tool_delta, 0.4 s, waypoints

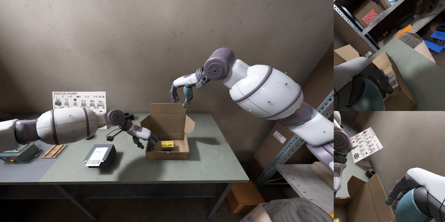R 68 274 511, -4 98 20, -73 -17 67, 39, tips 21 29 153, 30 88 154, 6 87 155. L -119 545 451, 13 99 9, -99 13 3, 39, tips 21 -28 153, 30 -88 154, 6 -88 154. Base. Head 0 33. Camera 622, 0 54 84, 100 0 0

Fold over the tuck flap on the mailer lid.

R513533497495500552501t500500500i500500500m500500500 L501501505500499500501t500500500i500500500m500500500 B500500500
